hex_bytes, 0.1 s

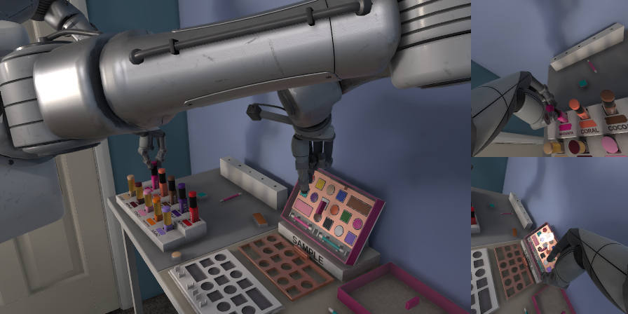R 127 364 725, 0 100 0, 37 0 93, 14, tips 15 30 134, 16 72 136, 7 47 80, -11 43 71. L -251 493 1123, -1 100 0, -60 -1 -80, 9, tips 16 -36 134, 26 -60 135, 6 -64 135, -11 -46 61. Camera 614, -1 39 92, 100 3 0

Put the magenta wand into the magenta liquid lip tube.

80A8007FC800800800DEF8008008008008008008008008008008008007FB80A8087FA807AA6FFF800800800800800800800800800800800800
